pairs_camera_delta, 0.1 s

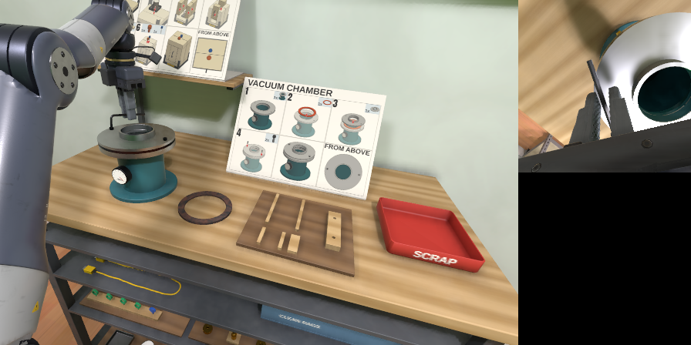R -340 -153 693, -8 88 48, 80 34 -49, 13. Base. Camera 405, 8 -87 -48

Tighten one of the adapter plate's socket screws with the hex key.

position x=+0 y=+0 z=+0 rotation rx=+0.0 ry=-0.1 rz=+0.0 | base forward=+0 left=+0 turn_left=+0.0
